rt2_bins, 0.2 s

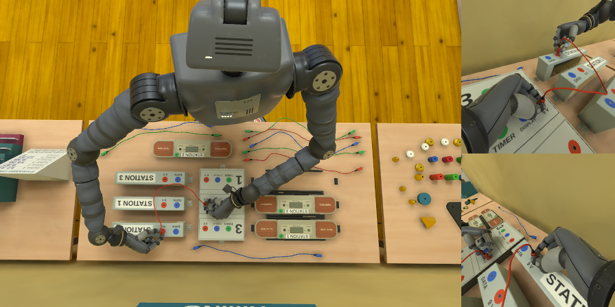R 452 -364 111, -27 68 -68, 94 33 -5, 0, tips 17 38 124, 16 58 125, 7 45 62, -10 43 55, -22 41 51. L 373 -165 55, -36 -61 -70, -86 51 -1, 0, tips 16 -38 124, 16 -58 125, 6 -45 63, -10 -43 56, -22 -42 50. Base. Camera 361 -64 1261, -15 3 -99, 18 98 0

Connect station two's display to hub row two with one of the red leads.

0 125 127 126 133 112 128 255 128 128 128 128 128 128 128 128 128 128 128 128 128 128 128 127 128 126 128 125 128 255 128 128 128 128 128 128 128 128 128 128 128 128 128 128 128 128 128 128
